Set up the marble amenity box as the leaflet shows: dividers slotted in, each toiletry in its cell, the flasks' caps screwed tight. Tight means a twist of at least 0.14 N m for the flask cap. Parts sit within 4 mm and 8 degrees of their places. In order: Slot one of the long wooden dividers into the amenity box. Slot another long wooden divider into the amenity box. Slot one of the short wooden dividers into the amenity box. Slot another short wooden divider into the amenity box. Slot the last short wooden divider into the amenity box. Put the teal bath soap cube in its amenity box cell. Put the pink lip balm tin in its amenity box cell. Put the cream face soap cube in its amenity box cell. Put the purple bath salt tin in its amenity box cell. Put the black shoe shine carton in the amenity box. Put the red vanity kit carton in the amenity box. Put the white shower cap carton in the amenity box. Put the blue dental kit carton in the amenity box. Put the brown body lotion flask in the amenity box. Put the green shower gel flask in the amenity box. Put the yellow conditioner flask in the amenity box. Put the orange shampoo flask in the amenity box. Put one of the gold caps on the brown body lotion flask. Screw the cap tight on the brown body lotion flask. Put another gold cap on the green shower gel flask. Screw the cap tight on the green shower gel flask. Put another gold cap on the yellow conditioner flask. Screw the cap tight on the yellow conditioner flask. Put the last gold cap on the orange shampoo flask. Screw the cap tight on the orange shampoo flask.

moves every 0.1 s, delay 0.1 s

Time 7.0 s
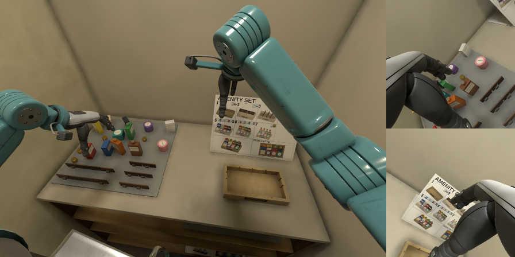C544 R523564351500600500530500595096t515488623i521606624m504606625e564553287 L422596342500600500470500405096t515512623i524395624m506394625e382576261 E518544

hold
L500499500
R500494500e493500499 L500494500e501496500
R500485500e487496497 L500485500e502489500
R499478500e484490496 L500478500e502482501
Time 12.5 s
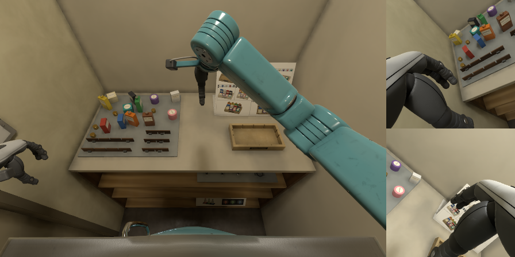C552 R511582356500600501504499600096t515488623i521606624m504606625e569567302 L389607299501600500535500406054t515493624i524426625m506421625e394585209 E500552

R543535497500505500500 L498521479500481501500t500489500i500505500m500512500
R542536493500505500500 L498523480500481500500t500489500i500505500m500505500
R541537488500505500500 L498525481500482500500t500489500m500505500
R538538484500505500500 L498533480499486500500t500489500
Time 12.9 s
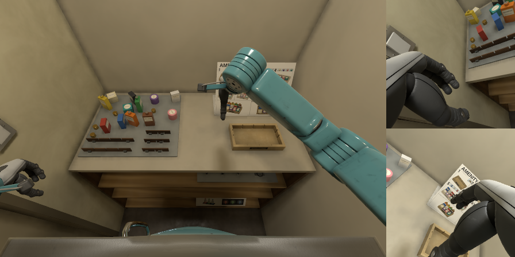C552 R529597353500600501512500599096t515488623i521606624m504606625e584576292 L388617291500600500559500419032t515479625i524434626m506432625e406590201 E500552

R536538480500505500500 L498540480499491500500t500492499i499505499m500506499
R533538475499505500500 L498544483500495500500t500499500i499500500m500501500
R531538471499505500500e530511466 L499543488t500497499i500501499m500502499
R527538468500505500500e528508465 L500533493t500499500i500498500m501499500
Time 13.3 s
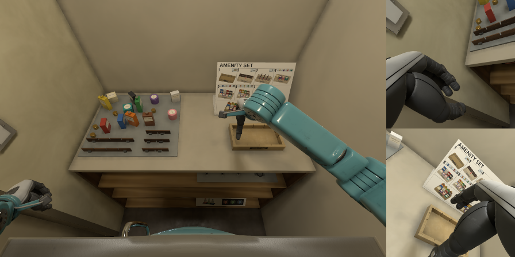C552 R543613344499600500519500598096t515488623i521606624m504606625e597582278 L387634284500600500566500425022t515473624i523436625m506435625e417591194 E500552

R524537465500506499500e525507464 L500521497
R521536462500506499500 L500509500
R519535460500505500500 L500503500
R518535459500505500500
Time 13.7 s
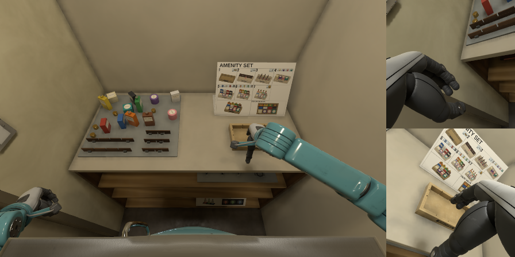C552 R553628328500600501526499596096t515488623i521606624m504606625e607585263 L387640283500600500566500425022t515472624i523435625m507435625e419592193 E500552

R518534459500505500500 L500500500
R518534459499505500500
R517534458499505500500
R517535458500505500500e512494471
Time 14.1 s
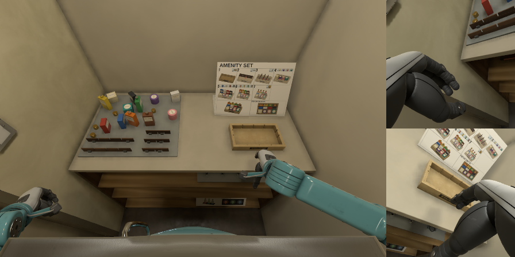C552 R560642311500600500533500594096t515488623i521606624m504606625e614584248 L387640283500600500566500425022t515472624i523435625m507435625e419592193 E500552

R518535458500505500500
R518535459500505499500
R518534459500505499500
R517534458500505500500
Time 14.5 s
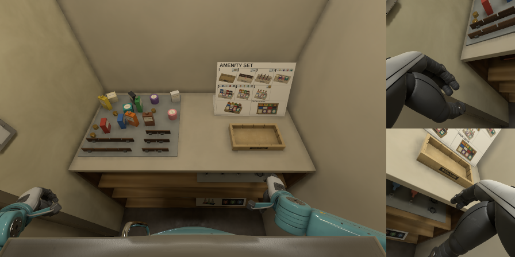C552 R568657294500600500540499592096t515488623i521606624m504606625e617582236 L387640283500600500566500425022t515472624i523435625m507435625e419592193 E500552

R517534458500505500500
R518534458500504500500
R517534459499503500500e500498483
R517532461499502500500e499499486
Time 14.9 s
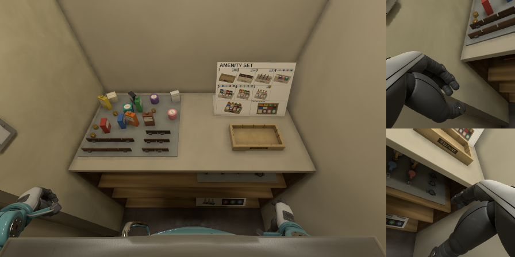C552 R575671276500600500545500589096t515488623i521606624m504606625e618581227 L387640283500600500566500425022t515472624i523435625m507435625e419592193 E500552

R515529465500502500500e497501487
R511522474
R506514484
R503507492
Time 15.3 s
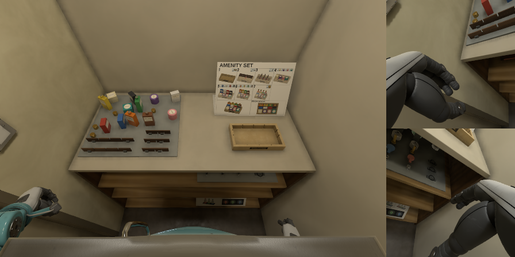C552 R580680265500600500547500588096t515488623i521606624m504606625e616581223 L387639283500600500566500425022t515472624i523435625m507435625e419592193 E500552

hold
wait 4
R500500501
hold
R500500501
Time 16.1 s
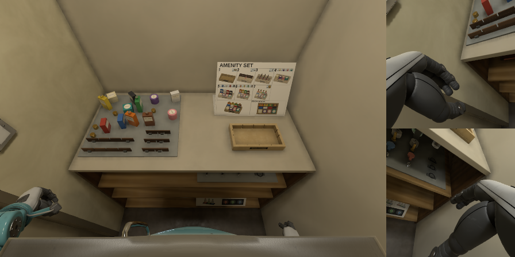C552 R580681264500600500547500588096t515488623i521606624m504606625e616581223 L387640283500600500566500425022t515472624i523435625m507435625e419592193 E500552

hold
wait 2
B500500498
B501502492
B502504483
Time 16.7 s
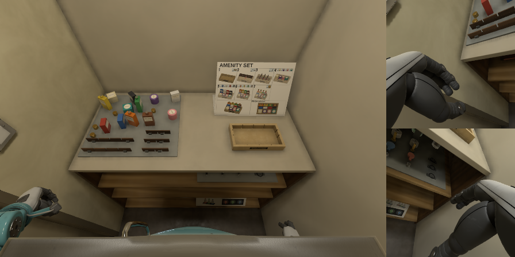C552 R580681265500600500547500588096t515488623i521606624m504606625e616581222 L387640283500600500566500425022t515472624i523435625m507435625e419592194 E500552

B503506474
B504508465
B505509457
B505511449
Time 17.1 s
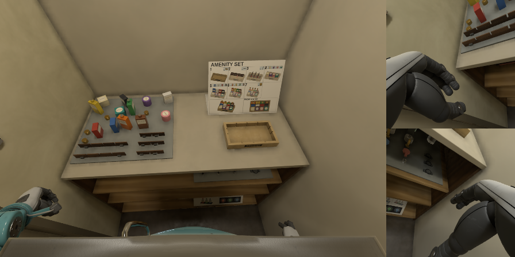C552 R580681265500600500547500588096t515488623i521606624m504606625e616581221 L387640283500600500566500425022t515472624i523435625m507435625e418592195 E500552

B506513442
B507514436
B508515431
B509516427
